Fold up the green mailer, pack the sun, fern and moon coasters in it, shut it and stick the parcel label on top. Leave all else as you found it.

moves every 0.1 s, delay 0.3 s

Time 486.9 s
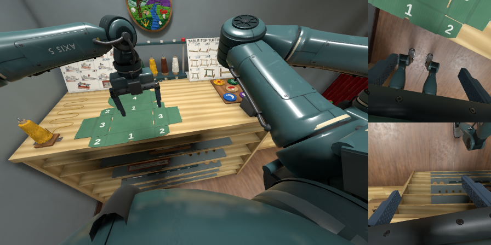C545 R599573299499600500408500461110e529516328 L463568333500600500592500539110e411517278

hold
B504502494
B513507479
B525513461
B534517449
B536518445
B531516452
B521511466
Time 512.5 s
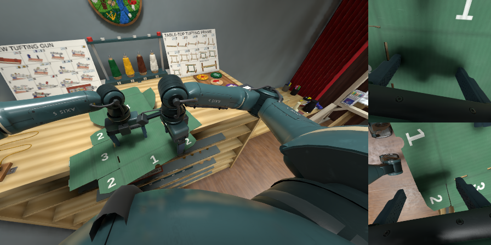C545 R489591317494599509450489586090e562557330 L444605328500600501592500539100e396535272

R511502546492498507460
R509503547491498508460
R503507546492498508460
R497510546492498507460
R489515543492498507460
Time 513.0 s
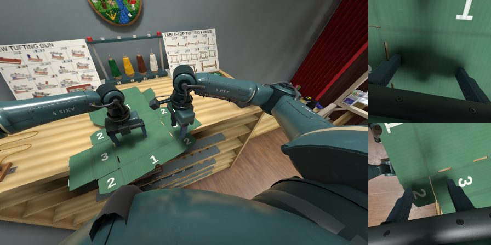C545 R493592334485599498448494585051e574554328 L444605328500600501592500539100e396535272

R484517540493498507467
R485515533494498506500
R488512524496499505500
R492512513
R496513505
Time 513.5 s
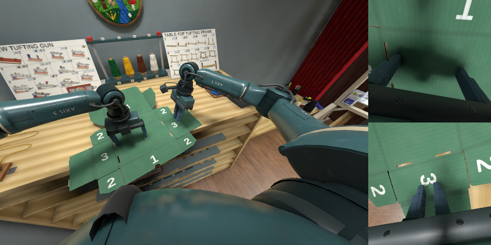C545 R489598356473595483445500584006e568558329 L444605328500600501592500539100e396535272

R499514501500500500500
R500513500
R500509500 L499510497
R501509500 L499509498
R505509497499504499500 L501509501499504500500
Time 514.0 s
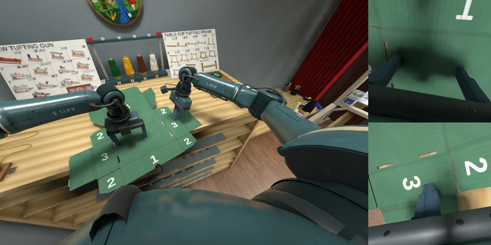C545 R487603359471594482445499584000e565560329 L444605328500600501592500539100e396535272

R510509495499507499500 L502509504499507500500
R515509492499509498500 L504509507499510500500
R517510492499509498500 L505509508500510500500
R517509492498509498500 L505509509500510500500
R517509492498509497500 L504509509500510500500
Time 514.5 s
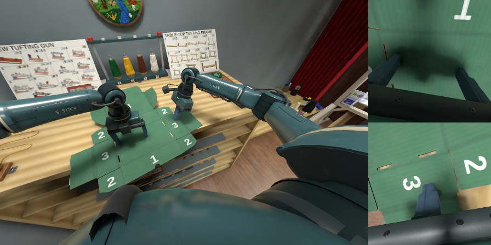C545 R489603358468594485452498588000e570560328 L445605329500600500595500532100e397536274

R515509493498508497500 L504509508500509500500
R512509494498506498500 L503509506500507500500
R509509496 L502509504
hold
R504509498
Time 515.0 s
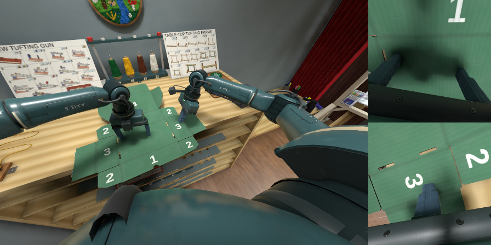C545 R495603355466593489465498594000e579560325 L447605333500600500598500518100e401536276

L500509501500501500500
R504508498 L500507501
R504502498 L500499501
R504494500 L500491500501500501500
R503482511499501501500 L499489496505497502500
R500472523498502506500 L498493492510493503500e487488490
R495477533497504511500 L497499490512491504500e486489489
